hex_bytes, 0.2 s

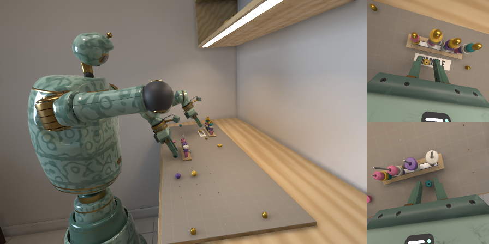R -67 346 821, 41 91 2, 5 0 -100, 30. L 77 326 1168, 48 88 5, 10 0 -99, 30. Base. Camera 391, -2 25 97, 100 8 0

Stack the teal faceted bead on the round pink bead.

7CA7FC8897EF7F3824BAD800800800800800800B93800800800
